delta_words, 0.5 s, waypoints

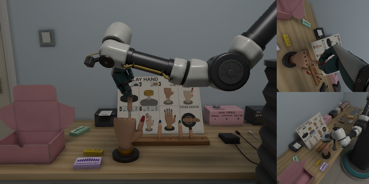R -41 141 736, 37 91 17, -41 0 91, 7, tips 16 33 124, 23 53 125, 6 58 126, -9 40 64, -22 39 57. Base. Camera 387, 0 18 98, 100 2 0

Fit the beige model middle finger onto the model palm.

R left 3 down 10 tipaway 0 close 3t500502500i500500500m500498499r500500500l500500500 B500500500
